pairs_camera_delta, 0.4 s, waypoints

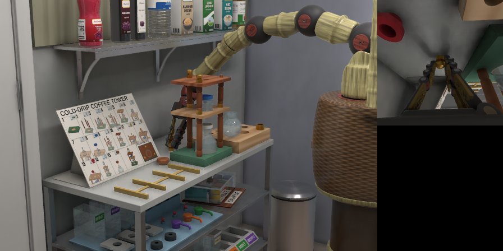R -70 73 2345, -32 91 -27, 83 14 -54, 22. Base. Camera 657, 0 -97 -24

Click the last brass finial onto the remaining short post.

position x=+0 y=+0 z=+0 grip=-9 | base forward=+0 left=+0 turn_left=+0.0
